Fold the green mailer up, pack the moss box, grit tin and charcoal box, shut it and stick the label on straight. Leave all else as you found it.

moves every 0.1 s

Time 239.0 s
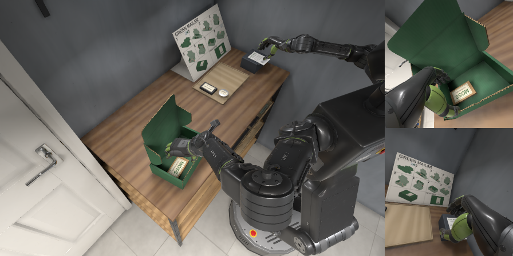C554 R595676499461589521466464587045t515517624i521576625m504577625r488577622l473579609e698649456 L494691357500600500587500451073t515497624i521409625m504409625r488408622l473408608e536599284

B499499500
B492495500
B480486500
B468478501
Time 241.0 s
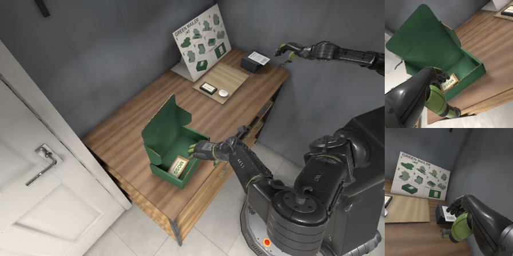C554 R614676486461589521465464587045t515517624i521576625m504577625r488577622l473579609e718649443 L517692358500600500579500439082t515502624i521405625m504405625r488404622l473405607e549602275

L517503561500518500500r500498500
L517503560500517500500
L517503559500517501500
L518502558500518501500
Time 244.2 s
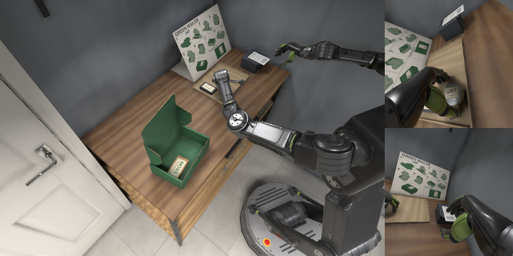C554 R614676486461589521465464587045t515517624i521576625m504577625r488577622l473579609e718649443 L549721474500600500474501404084t515503624i521404625m504404625r488403622l472402606e549668376

hold
Lt500497500i500503500m500504500r500503500
Lt500488500i500512500m500512500r500511500l500507503
Li500512500m500512500r500512500
Lt500489500i500511500m500512500r500511500l500508503
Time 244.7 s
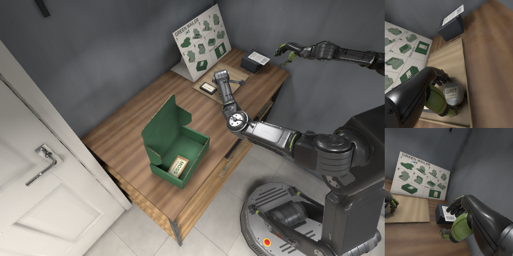C554 R614676486461589521465464587045t515517624i521576625m504577625r488577622l473579609e718649443 L549721474500600501474501404065t515494625i521414625m504412625r488413622l472408608e549668376

Lt500490500i500512500m500512500r500512500l500511501
Lt500490500i500511500m500512500r500511500l500512500
Lt500501500i500501500m500502500r500505500
Lt501494499i500503499m500497500l500503500
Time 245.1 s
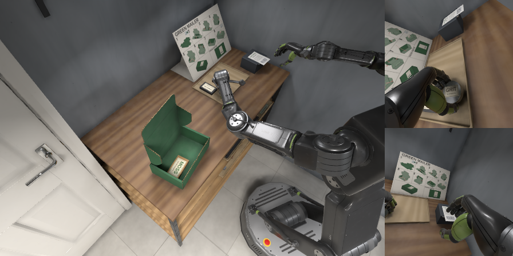C554 R614676486461589521465464587045t515517624i521576625m504577625r488577622l473579609e718649443 L549721474500600500474501403052t514489625i521421626m504424625r488425622l472421609e549668376

Lt501487499i499506499m500497500
Lt502483498i499508499m500501499
Li499509499m500502499
Lt502483498i500514499m500505500r500503500l500504500
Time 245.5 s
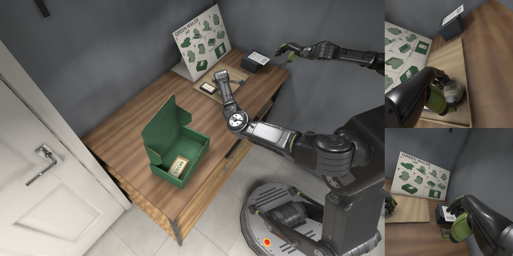C554 R614676486461589521465464587045t515517624i521576625m504577625r488577622l473579609e718649443 L549721474500600500474500404050t515486624i521420625m504423624r488425622l473422609e549668376

Li500515498r500504500
Li500514499
Li499513498
hold
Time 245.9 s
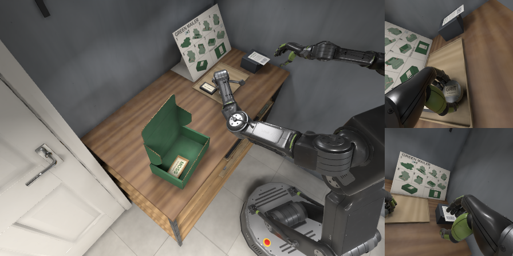C554 R614676486461589521465464587045t515517624i521576625m504577625r488577622l473579609e718649443 L549721474500600501474501403049t515486624i521420626m504424625r488428622l472426609e549668376

hold
hold
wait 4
L501490499e497492503
L501479499
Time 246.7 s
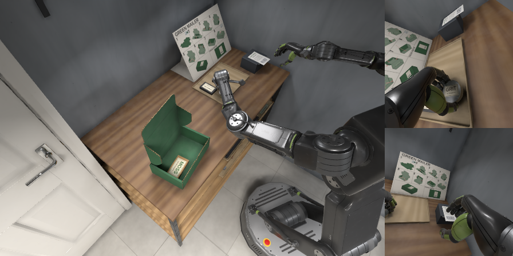C554 R614676486461589521465464587045t515517624i521576625m504577625r488577622l473579609e718649443 L549720474500600500474500404049t515487624i521420625m504424625r488428622l472426609e548667376

L500462500
L501451499
L502446499
R498499498 L501448496500499500500
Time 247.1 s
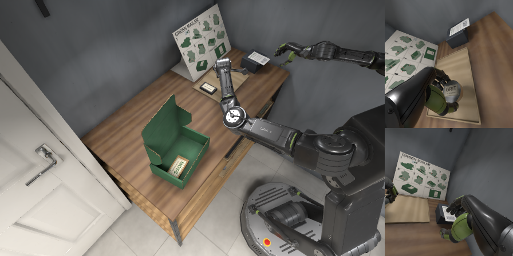C554 R614676486461589521465464587045t515517624i521576625m504577625r488577622l473579609e718649443 L548701474500600500474500404049t515487624i521420625m504424625r488428622l472426609e544660376

R483498492 L496460479502495499500
R467498485 L490471460504491499500
R456497479 L486477448505489499500
R454497479e456501502 L485475445505489499500
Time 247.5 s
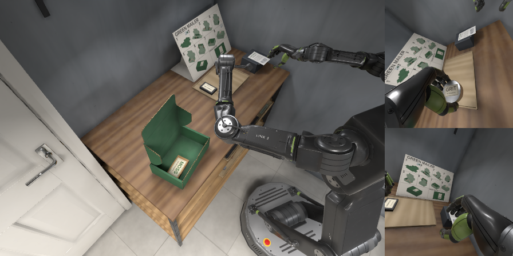C554 R602676481461590521465464587045t515517624i521576625m504577625r488577622l473579609e706651445 L545686460499600506485506401049t515487624i521420625m504424625r488428622l472426609e533659360

R455497479e455498500 L486475445505489499500
R458497481e456499497 L487475446505488499500
R473498487e471499497 L488474446505488499500
R491498495 L488473446505488500500
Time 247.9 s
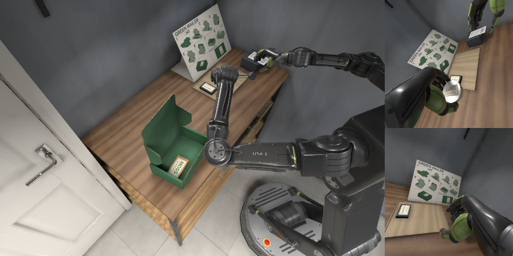C554 R584675474461590521465464587045t515517624i521576625m504577625r488577622l473579609e689650444 L537675437498599514503514401049t515487624i521421625m504424625r488428622l472426609e524656335

L488474445505488500500e492471437
L487473445506488499500
L486473445506488499500
L486473445506488499500
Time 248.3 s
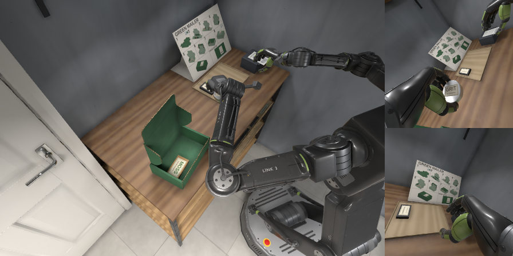C554 R584675474461589521465464587045t515517624i521576625m504577625r488577622l473579609e689650444 L531665414494597522521523405049t515487624i521421625m504424625r488428622l472426609e524639306

L486472445506488500500
L486472445506488500500
L487473445506487499500
L487473445506487499500e552471449
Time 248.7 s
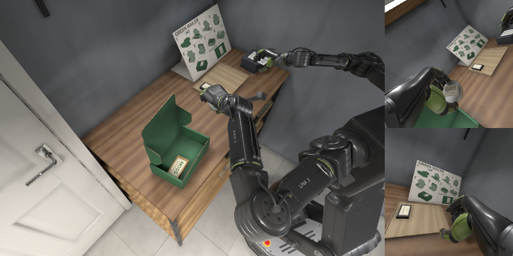C554 R584675474461589521465464587045t515517624i521576625m504577625r488577622l473579609e689650444 L525654390490595530538531413049t515487624i521421625m504424625r488428622l472426609e541613277

L486473445506488500500t501482497i500514498m501503498
L486474446506488500500
L486474445505488500500e548511463
L488476447505489499500e535535469
